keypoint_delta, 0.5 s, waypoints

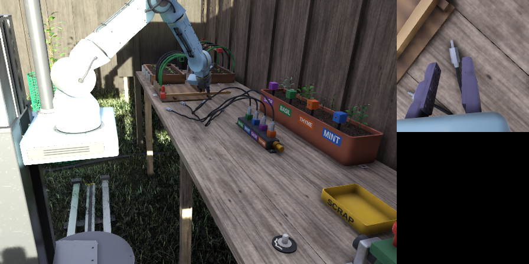R 52 377 1473, 21 81 54, 93 0 -36, 29. Base. Camera 448, 1 37 93, 100 -3 0

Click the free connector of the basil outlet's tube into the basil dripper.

R497522505501500502501500502 B500500500
